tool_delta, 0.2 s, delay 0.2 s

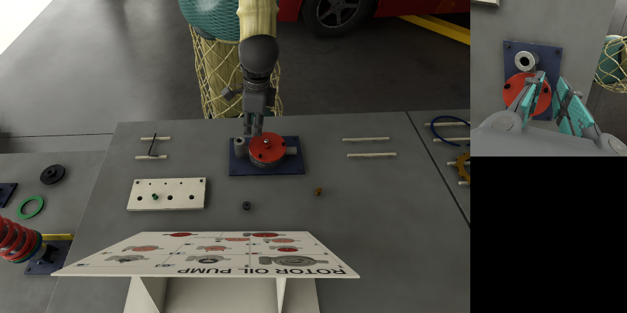R 23 539 499, -4 100 1, 18 0 98, 26. Base. Camera 632, -5 81 59, 100 6 0

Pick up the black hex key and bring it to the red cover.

R548491465486499472500 B500500500
